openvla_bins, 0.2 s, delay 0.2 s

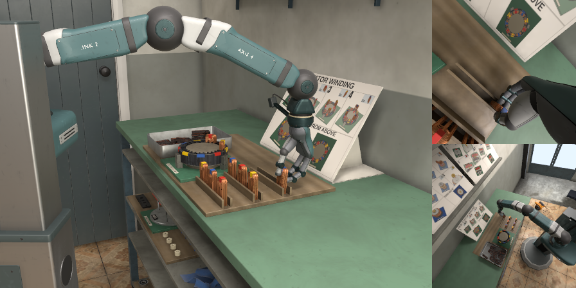R 175 79 1112, -54 84 0, 74 48 48, 14, tips 16 33 123, 23 62 125, 6 63 126. Base. Camera 462, -1 -96 -29

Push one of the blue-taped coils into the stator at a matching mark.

133 122 128 128 128 128 0 128 127 128 128 127 128 128 127 127 128 128 128
